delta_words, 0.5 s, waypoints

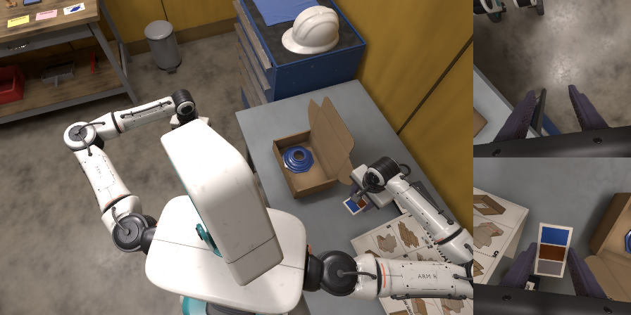R 372 951 349, 9 100 5, -50 0 87, 54. L -201 930 577, 0 100 0, -98 0 20, 60. Base. Camera 1928, -5 87 49, 100 6 0

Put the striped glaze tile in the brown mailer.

R left 96 down 41 away 54 cw 13 tipleft 1 close 10 L away 1 B500500500
